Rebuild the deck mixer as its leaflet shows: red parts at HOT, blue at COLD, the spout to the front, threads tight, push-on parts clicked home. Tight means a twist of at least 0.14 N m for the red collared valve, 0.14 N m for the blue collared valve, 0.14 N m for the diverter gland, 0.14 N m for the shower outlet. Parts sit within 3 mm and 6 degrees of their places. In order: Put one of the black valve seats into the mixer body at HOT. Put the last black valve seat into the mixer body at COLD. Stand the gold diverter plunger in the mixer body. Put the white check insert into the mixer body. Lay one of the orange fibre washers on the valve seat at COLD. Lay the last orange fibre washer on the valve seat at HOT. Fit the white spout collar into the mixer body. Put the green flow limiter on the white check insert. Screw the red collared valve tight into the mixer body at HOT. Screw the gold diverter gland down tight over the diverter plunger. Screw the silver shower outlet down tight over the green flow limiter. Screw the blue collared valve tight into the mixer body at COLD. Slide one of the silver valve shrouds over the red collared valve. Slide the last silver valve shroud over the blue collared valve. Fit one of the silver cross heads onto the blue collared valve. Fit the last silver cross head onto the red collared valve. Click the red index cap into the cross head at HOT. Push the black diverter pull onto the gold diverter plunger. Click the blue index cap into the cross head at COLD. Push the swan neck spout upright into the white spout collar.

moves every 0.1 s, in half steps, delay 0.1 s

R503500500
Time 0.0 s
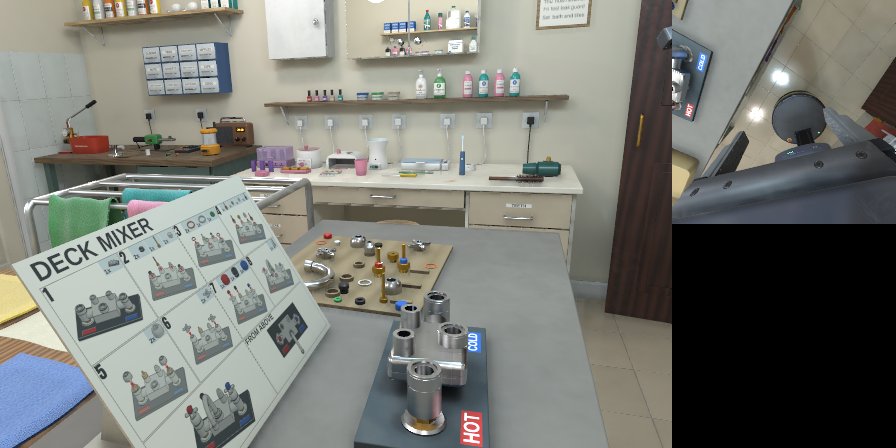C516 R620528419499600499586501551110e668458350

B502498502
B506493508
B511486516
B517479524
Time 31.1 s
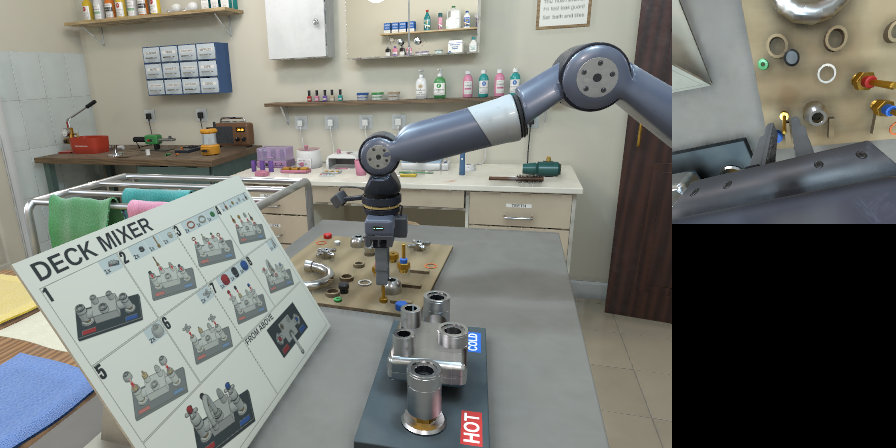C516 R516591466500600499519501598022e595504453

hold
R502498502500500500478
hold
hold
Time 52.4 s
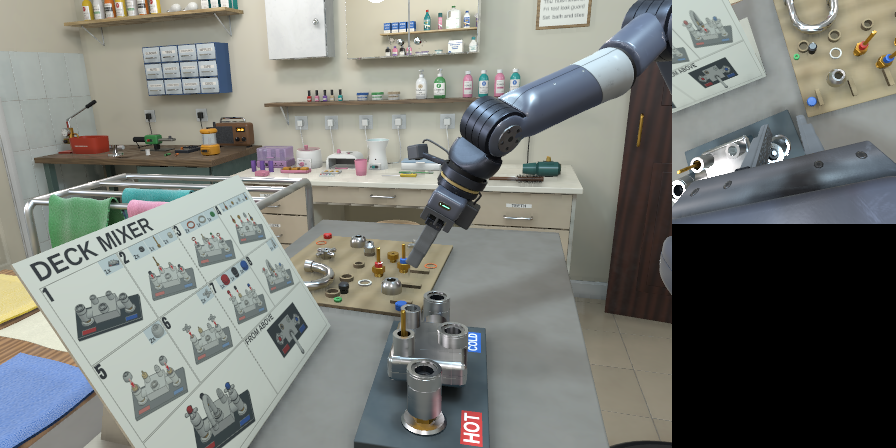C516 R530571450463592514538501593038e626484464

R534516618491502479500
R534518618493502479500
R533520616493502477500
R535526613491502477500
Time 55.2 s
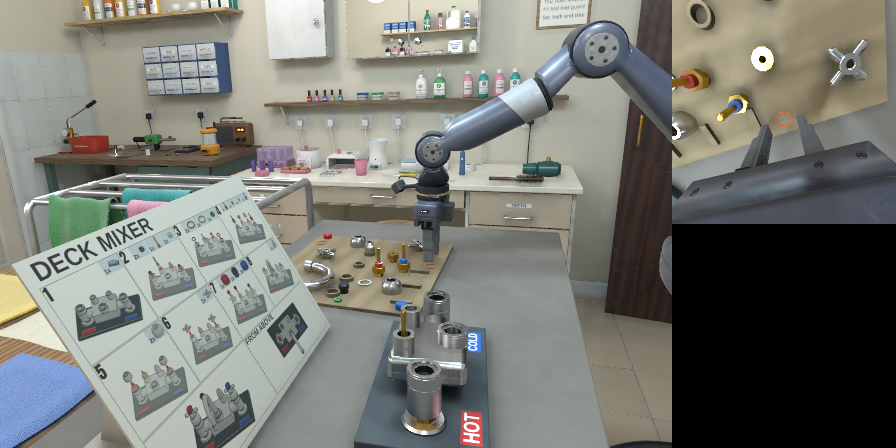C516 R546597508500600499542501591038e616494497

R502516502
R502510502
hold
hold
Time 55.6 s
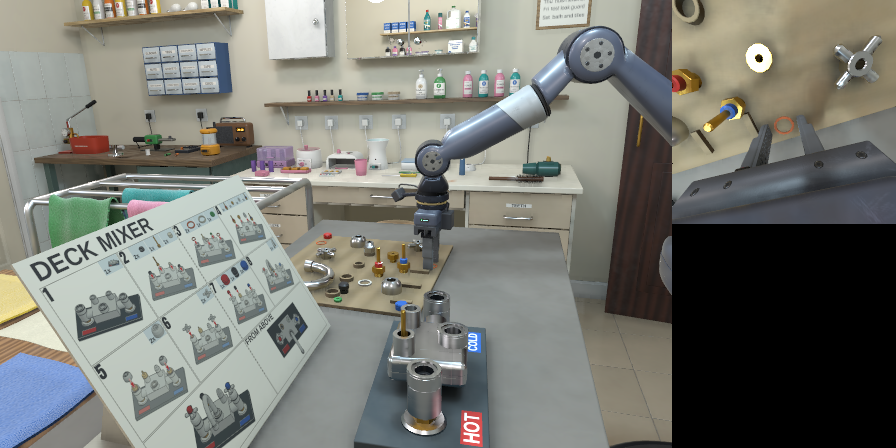C516 R546601508500600499542501591038e615495497

R502500500
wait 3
R502498500500500500495
hold
hold
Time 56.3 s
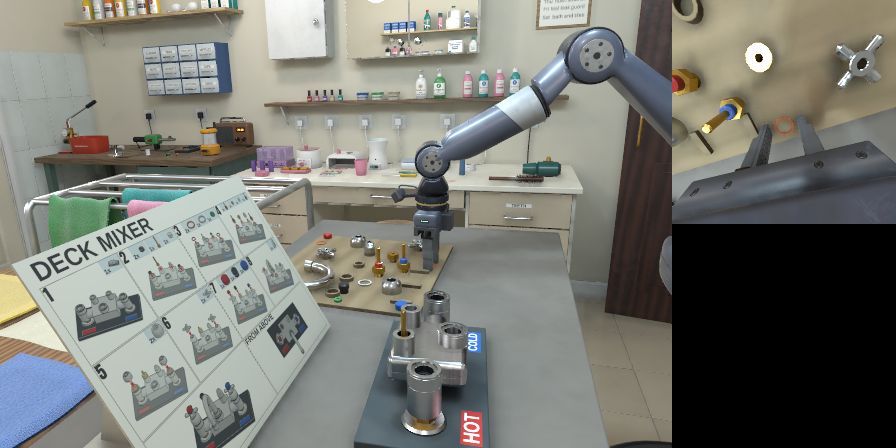C516 R546601508500600499542501591033e615495497

R502498502500500500495
hold
R502498502500500500495
hold
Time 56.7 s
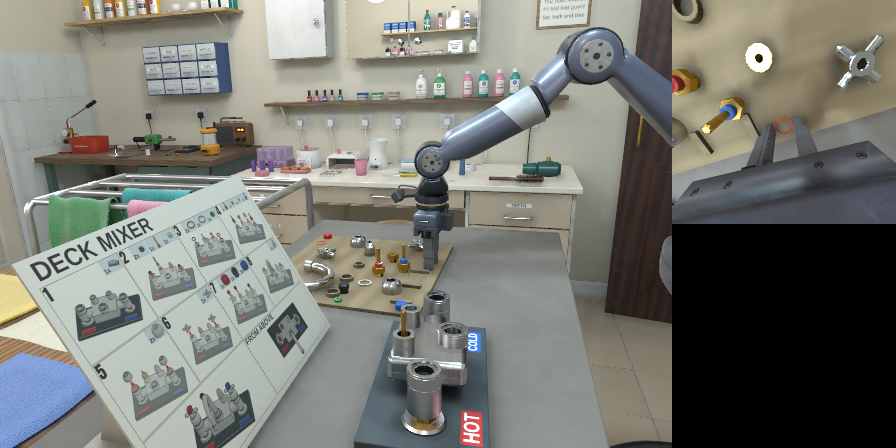C516 R546601508500600499542500591027e615495497

R502498500500500500495
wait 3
R502480502
R503460495
R498444470
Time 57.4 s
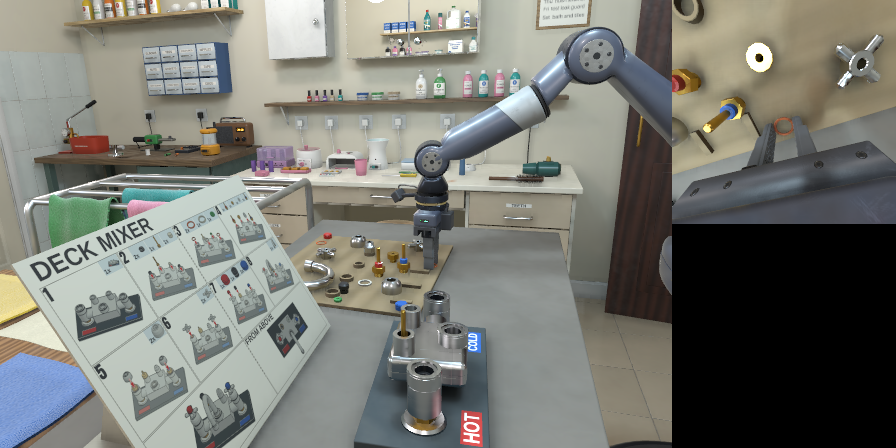C516 R546597508500600499542500591027e617493496

R493438438
R489440412
R486448397
R484454389
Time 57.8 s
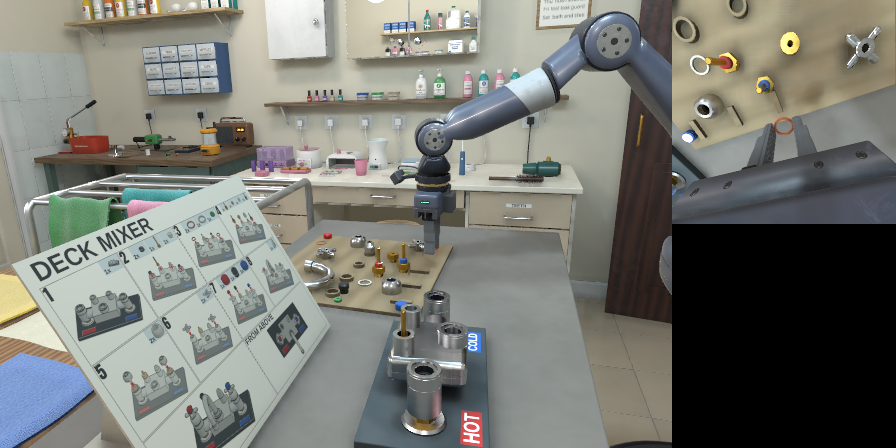C516 R543586493500600500541500591027e619489487

R483458385
R483464385498498500500
R485468385
R485470385
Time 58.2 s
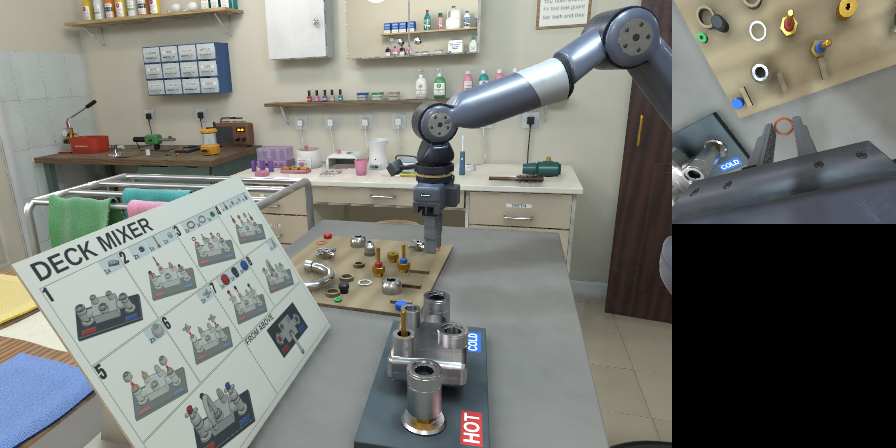C516 R539577468500600499541500591027e618490475

R483474383
R483480383
R486488386
R489498400500498500500
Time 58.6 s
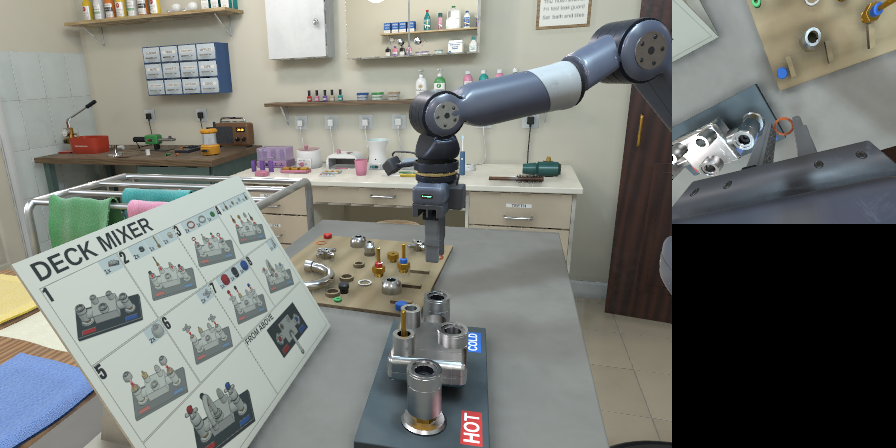C516 R536572442501600499541500591027e615499463

R491510422
R494520454
R498526482498500502500
R502516498
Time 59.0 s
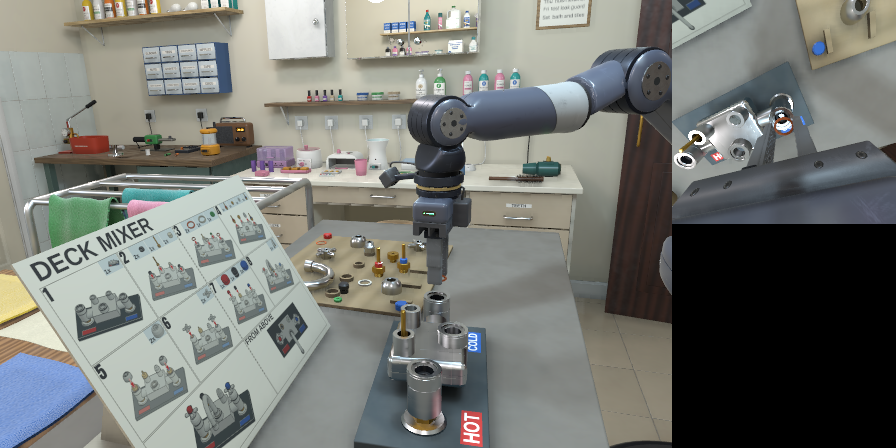C516 R534576427501600500540500592027e612507456

R502504502
hold
R502498502
hold
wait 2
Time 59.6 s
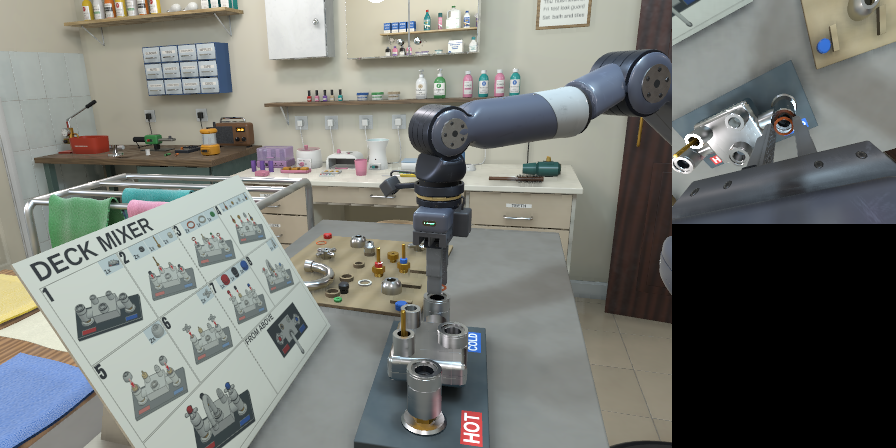C516 R533577427500600499540500592027e612507456

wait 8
R503504503
R503512503
R502514502
R502510502
R502504502
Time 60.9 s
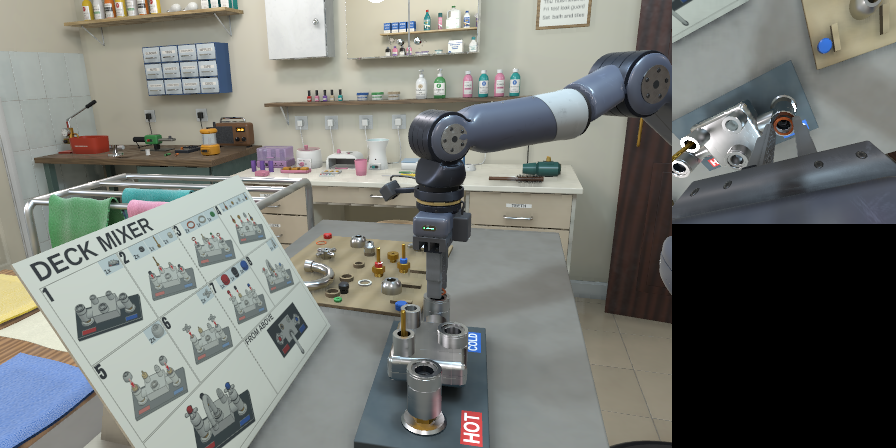C516 R533580427500600499540500592027e612507456

hold
hold
R502498502500500500510
R502498502500500500509
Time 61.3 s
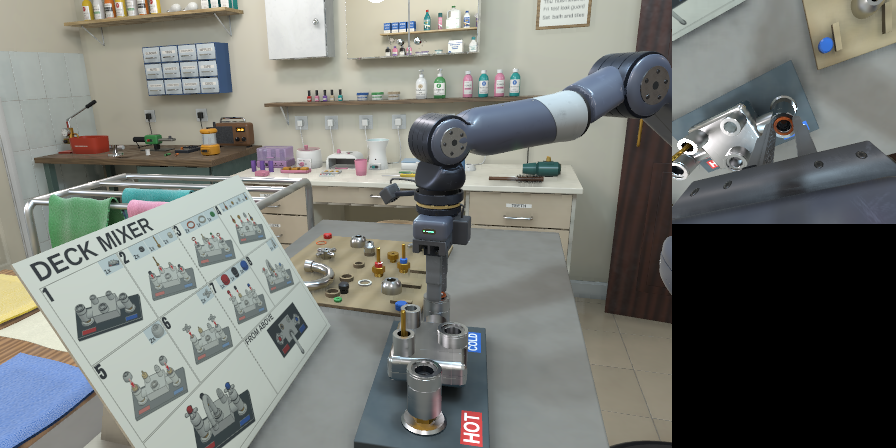C516 R533580428500600499540500592031e612507456

hold
hold
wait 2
R503486495500496502500
R501472485501490504503
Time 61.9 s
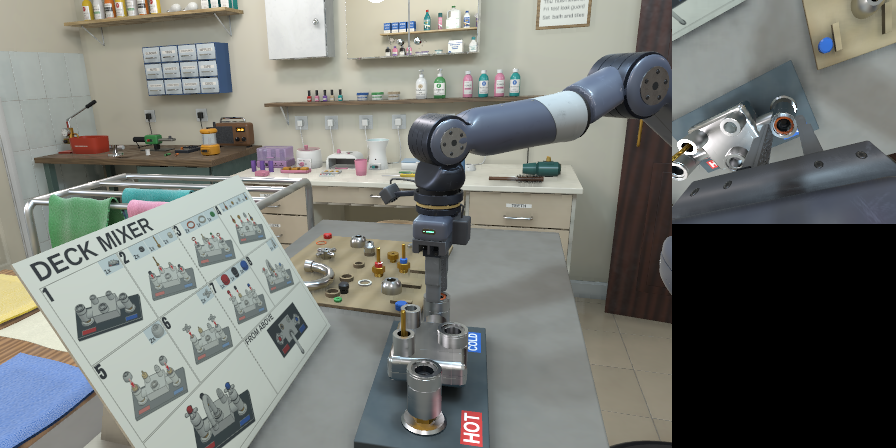C516 R533580428500600500539500592036e612507456

R498472455502474510500
R494480424504456518500
R492488399505446521500
R490494388503442524500
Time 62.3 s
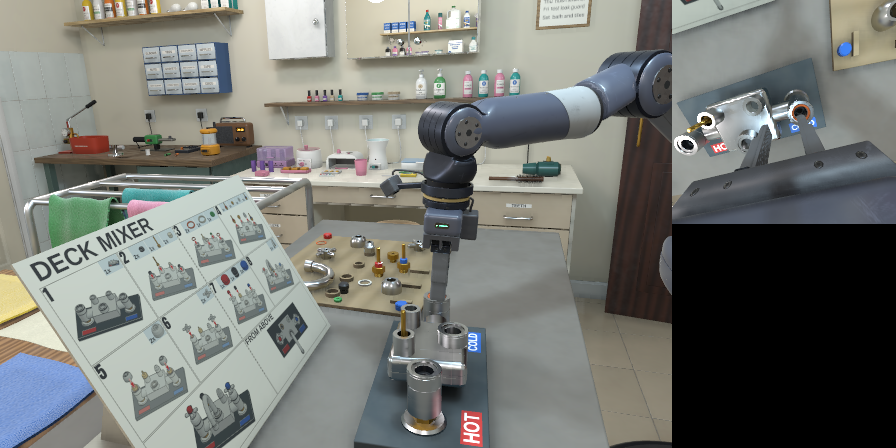C516 R532575415491600500516501599039e615508448

R491500393501444522500
R495498409498452521500
R496498435497468515500
R497498460497482507500
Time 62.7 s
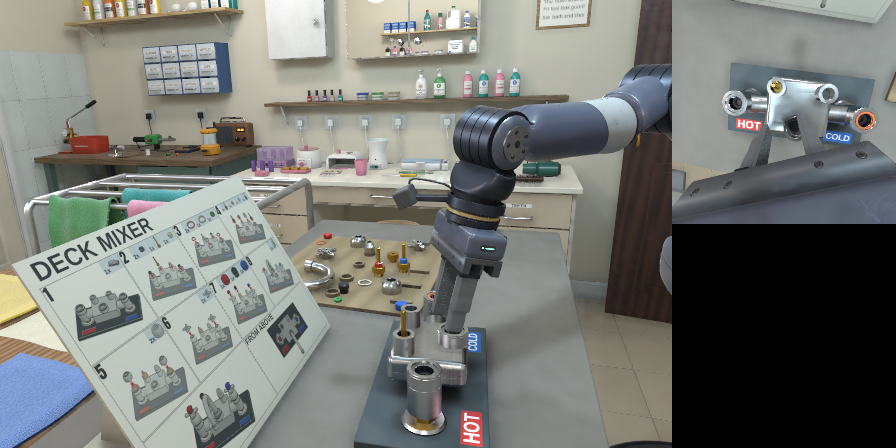C516 R530575393476597494478500597039e617513440

R500500482498492502500
hold
hold
R503498503498500500500
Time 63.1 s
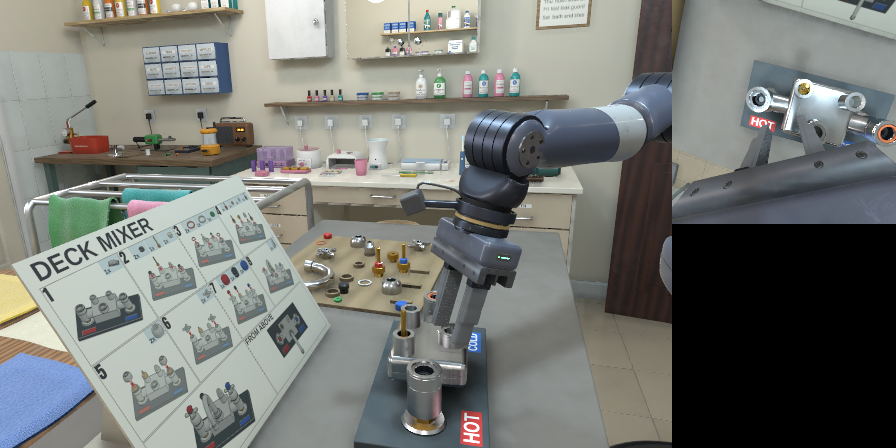C516 R530576389474596492472500596039e617515439

hold
hold
hold
B500495500
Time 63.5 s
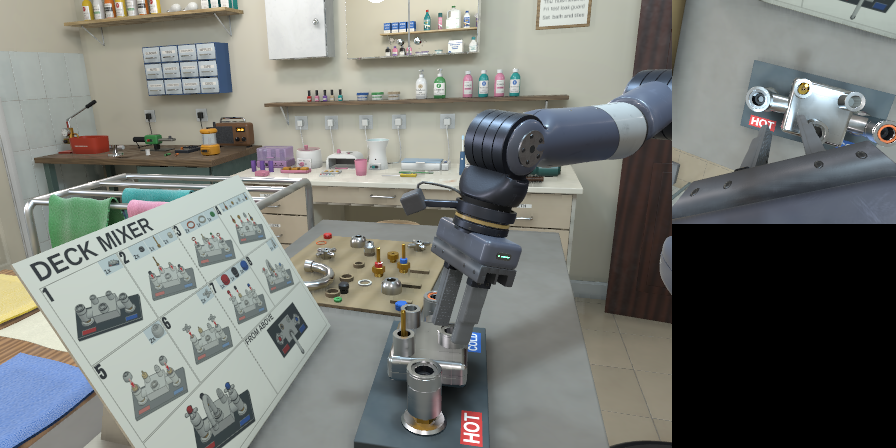C516 R530576390474596492472501596039e617514439

B499487500
B499477500
R503496503 B498468500
B498460500
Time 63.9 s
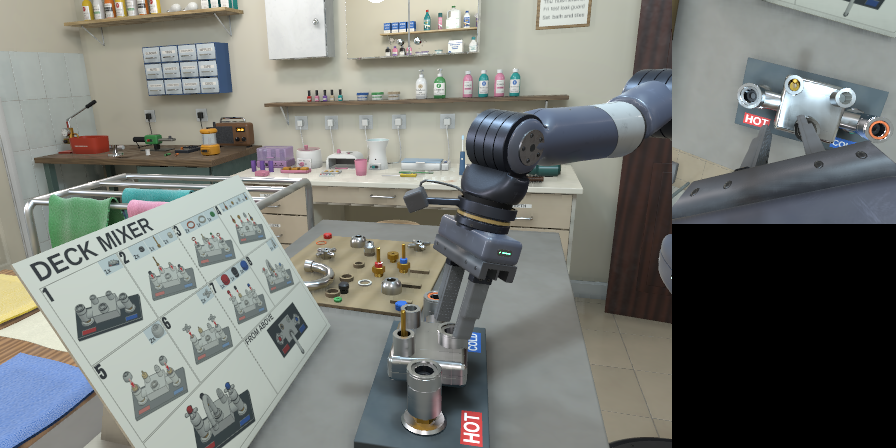C516 R533576396474596492472501596039e621514448

B498453500
B498446500
B497441500
B496437500
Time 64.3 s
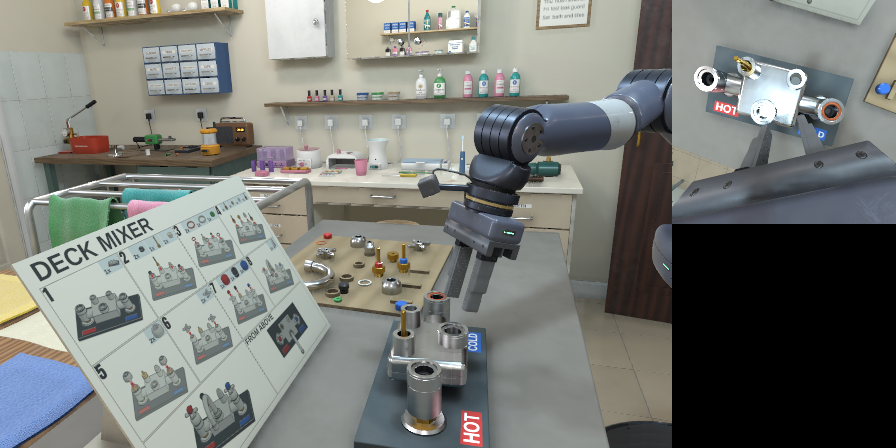C516 R542576419474596492472501596039e629514469

B496433500
B497431499
B497432499
B497432500
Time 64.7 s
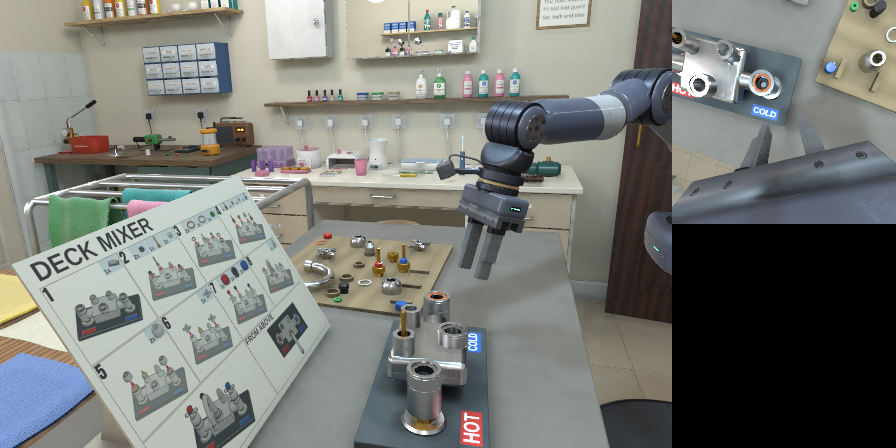C516 R552576444474596492472501596039e640514497

B497434500
B497438500
B497443500
B497449500
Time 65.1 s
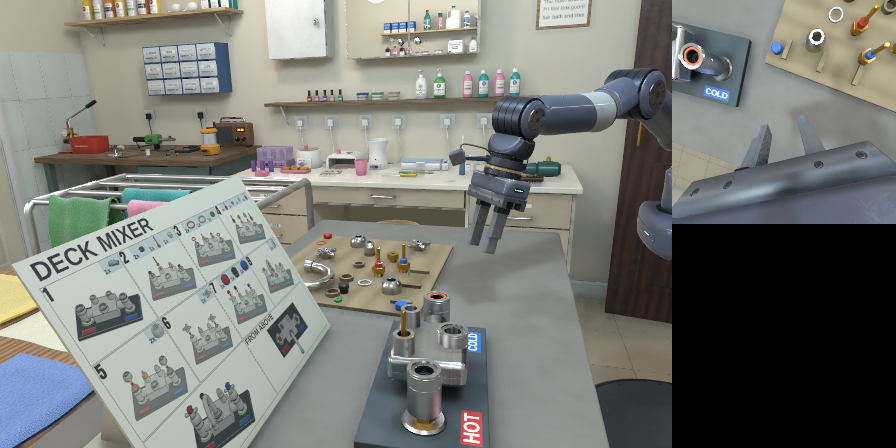C516 R562576470474596492472501596039e650514522

B498455500
B498463500
B498472500
B499481500
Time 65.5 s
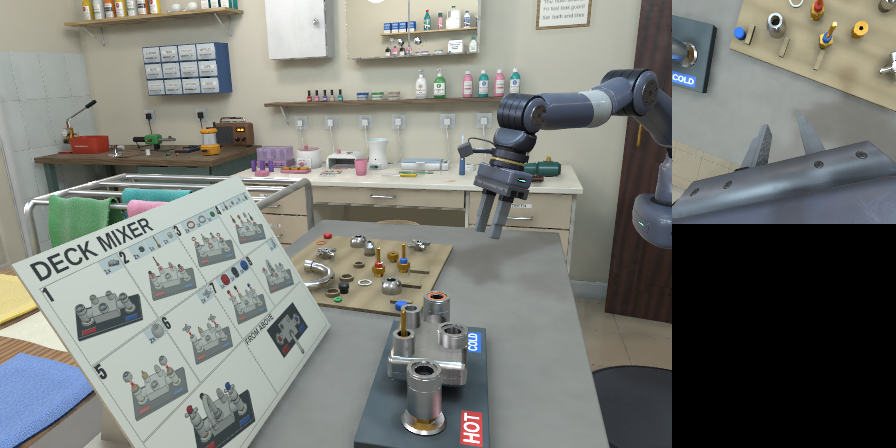C516 R569576487474596492472501596039e657514537

B500491500
B502497500
B509497500
B518495500
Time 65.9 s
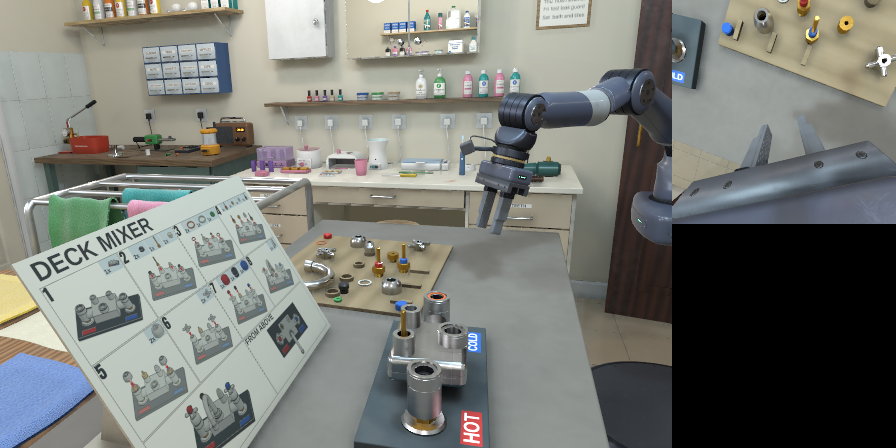C516 R570576490474596492472501596039e656514540

B526492499
B534489499
B542486500
B549485500
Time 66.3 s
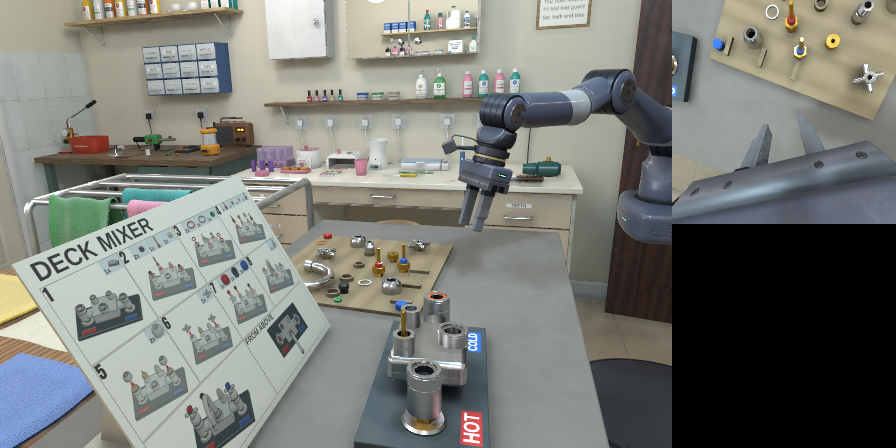C516 R557576500474596492472501596039e644514550

B554483499
B558481499
B563480499
B564480499
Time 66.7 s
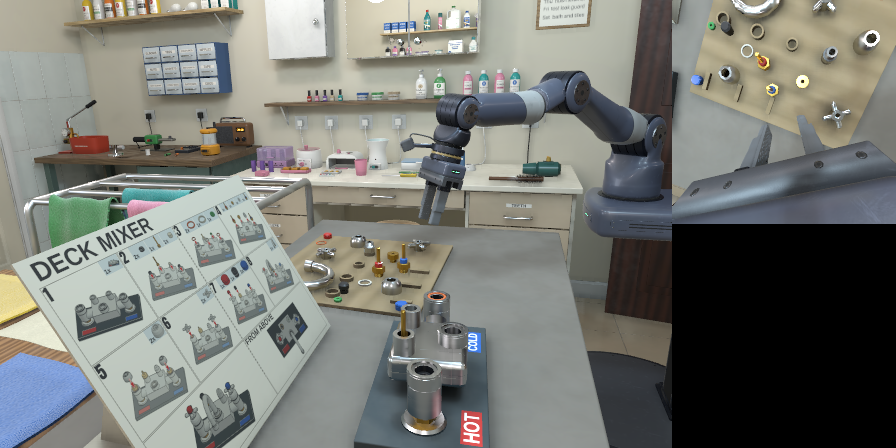C516 R536576517474596492473501596039e623514566

B566479499
B566478499
B564479499
B563480499
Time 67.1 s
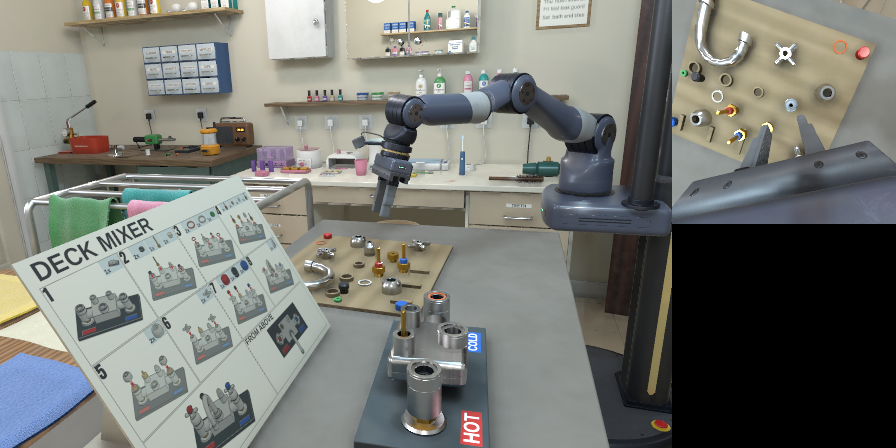C516 R512576536474596492473501596039e599514585

B558482499
B554483499
B548485499
B541487499
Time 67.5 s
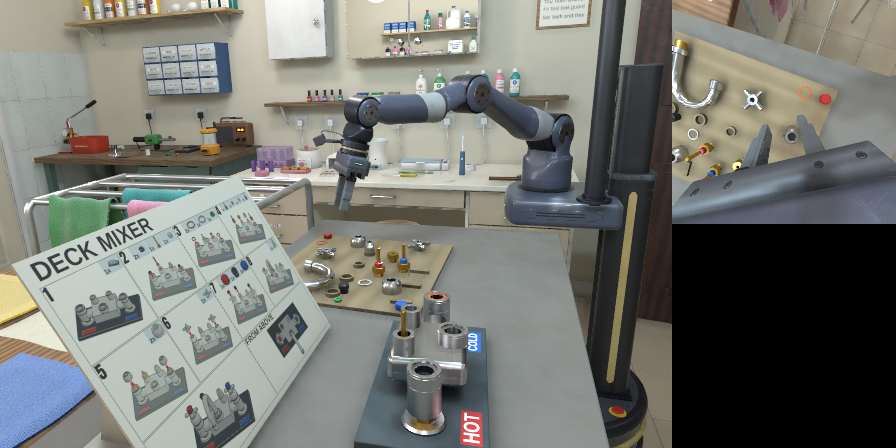C516 R493576550474596492473501596039e579514600

B534489499
B526491500
B517494500
B508498500
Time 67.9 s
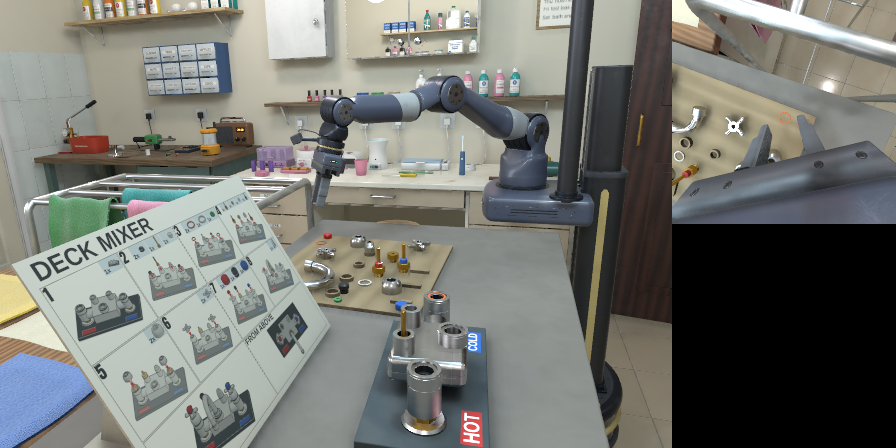C516 R482576559474596492473501596039e569514608

hold
hold
hold
hold
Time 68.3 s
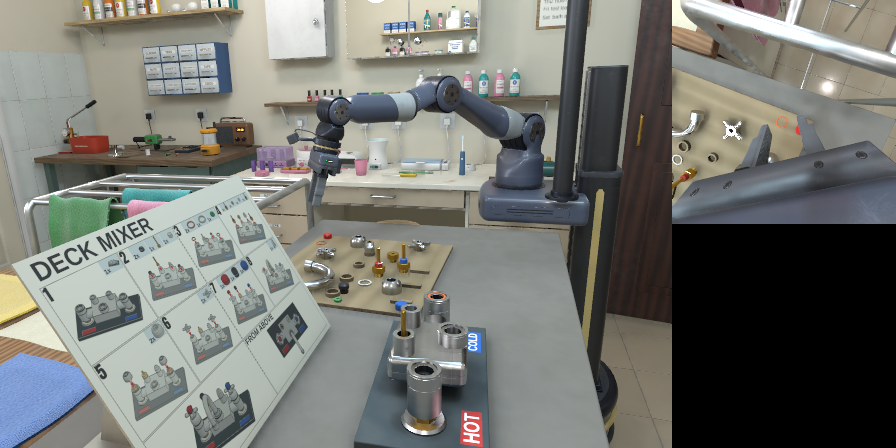C516 R481576559474596492473501596039e569514608

hold
hold
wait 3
R505514497
R508534492
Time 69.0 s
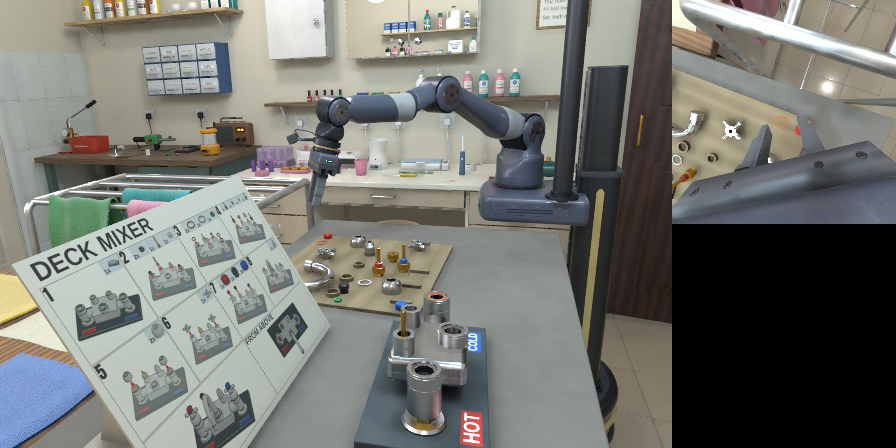C516 R481577559474596492473501596039e569514608

R511558485500498500500
R512572481
R511562487
R507538494
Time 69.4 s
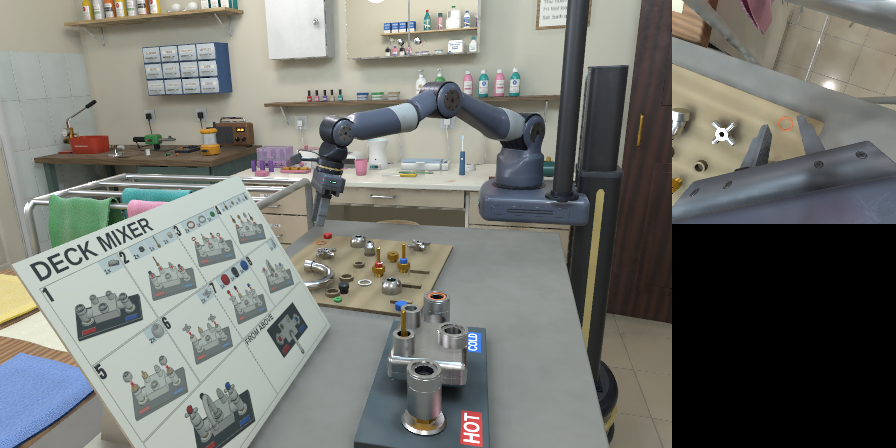C516 R483591555475596492473501596039e569519605

R504518501
hold
hold
hold
hold
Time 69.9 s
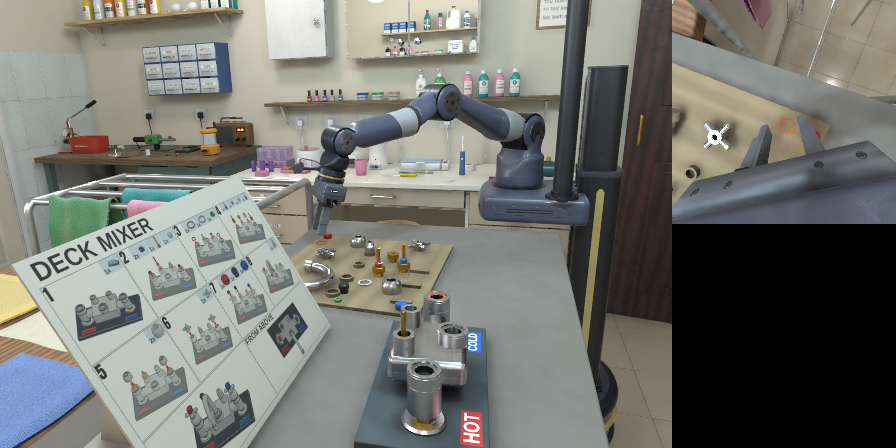C516 R483593555474596492473501596039e569519605

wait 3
R500510500502498498500
R500522500
R500528502501500498500
R502520501
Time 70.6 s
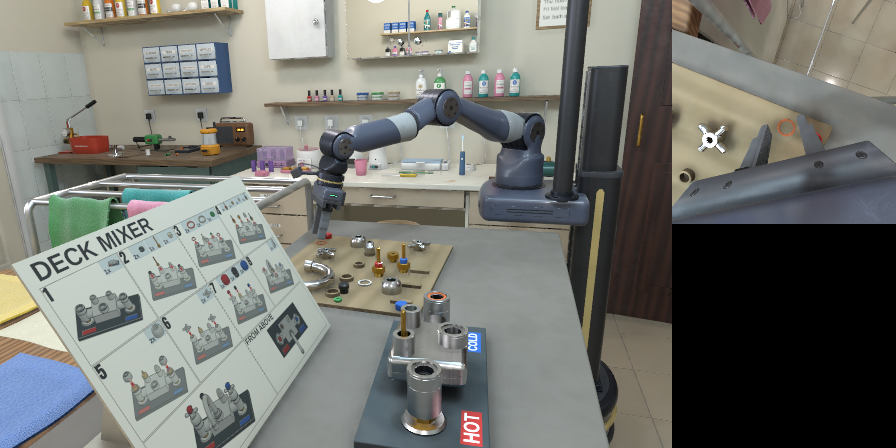C516 R483598555476597493472500596039e567524604

R502516502
R502510501
R502504501
hold
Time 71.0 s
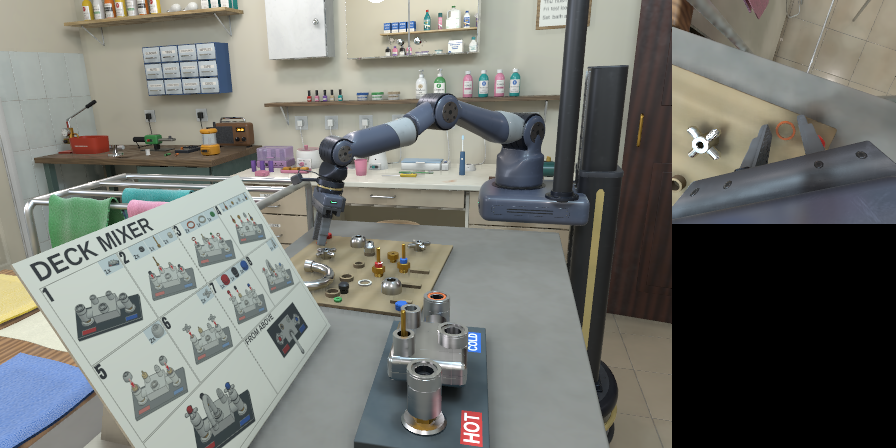C516 R483600555476597493472500596039e567525604

hold
R502498501500500500495
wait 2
R502498502500500500495
hold
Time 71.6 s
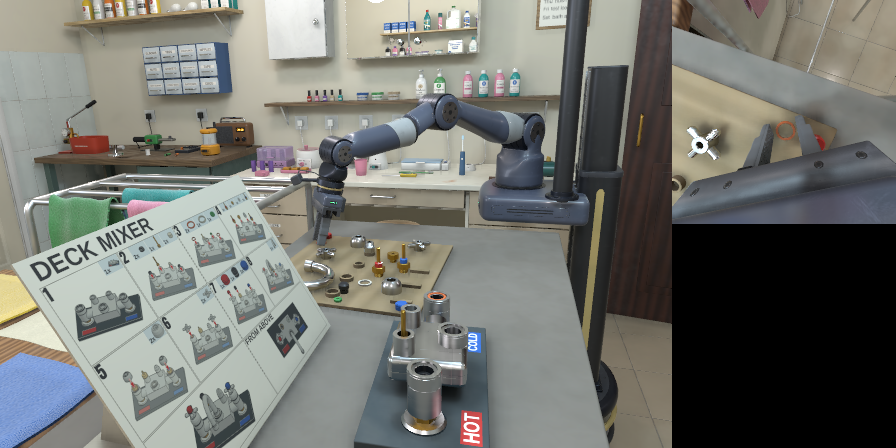C516 R483600555477597493472500596030e567525604

R502498502498500500495
hold
R500498502500500500495
hold
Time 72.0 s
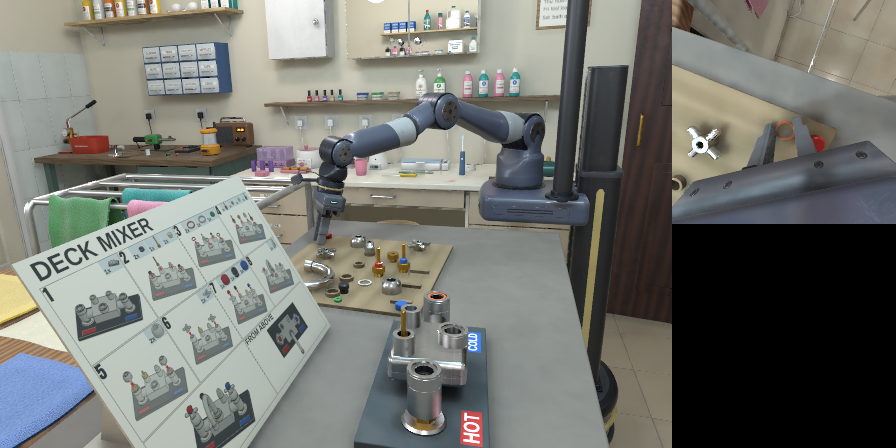C516 R483600555477597492472501596026e567525604

hold
hold
hold
R502482501
R503464505
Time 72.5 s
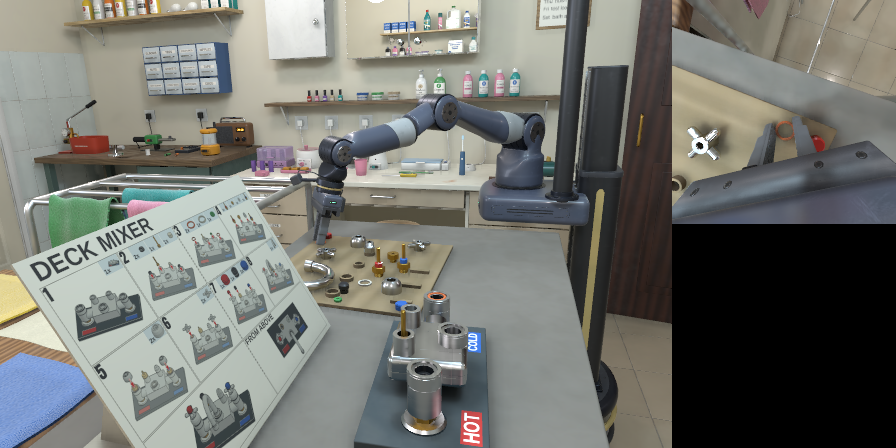C516 R483600555477597493472501596026e567525604

R506444525500506500500
R508434552500512500500
R509426574500514500500
R510428588500514500500
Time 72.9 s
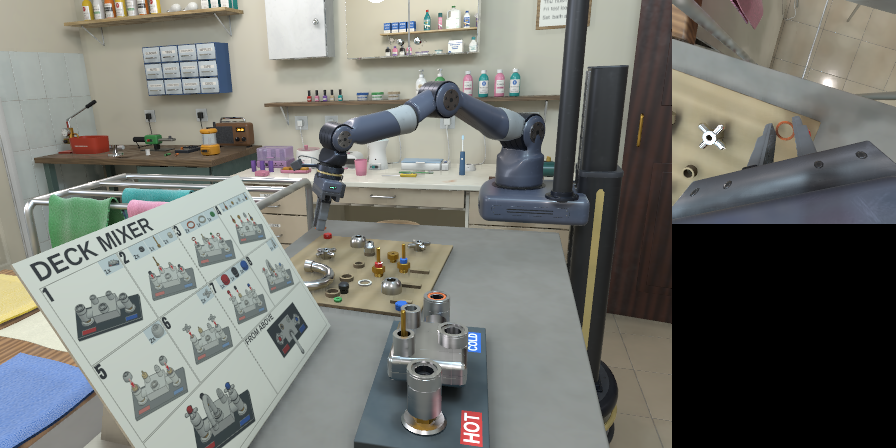C516 R484588563476597494478501597026e570510610

R511428594500516500500
R511430594502516500500
R512440586501514498500
R509448574500512498500
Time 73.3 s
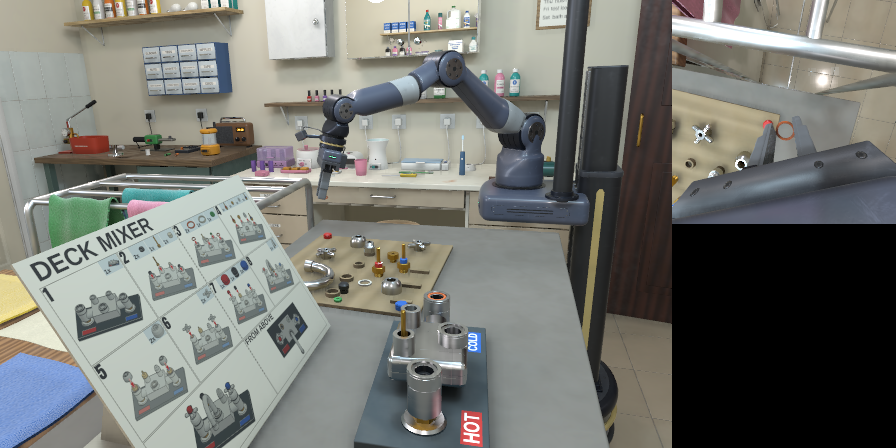C516 R486573583475597497489501599026e575493621

R506462554500510500500
R506476534
R504490516
hold
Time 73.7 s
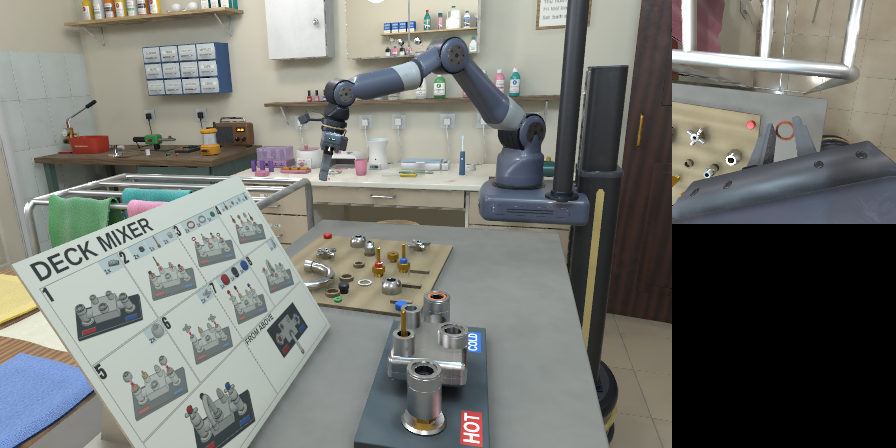C516 R487566593476597498495501600026e577489625

R502498502
hold
hold
B496502500
B488504500
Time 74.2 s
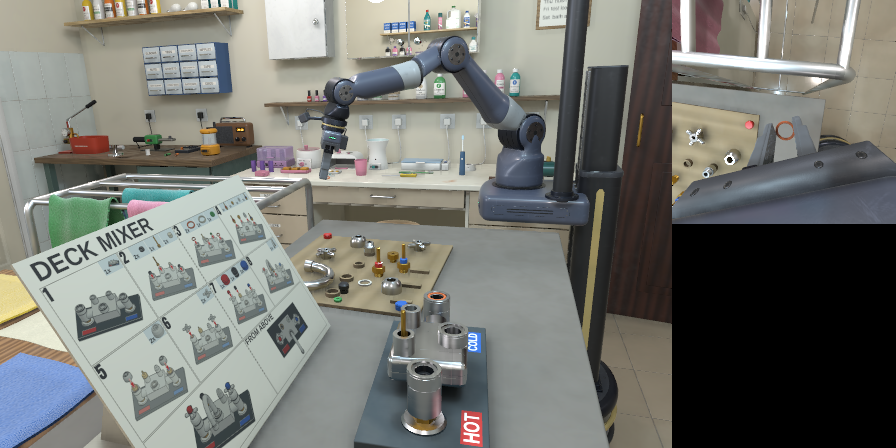C516 R487566593476597498494501600026e577488625

B478507500
B470510501
B462513501
B455515501
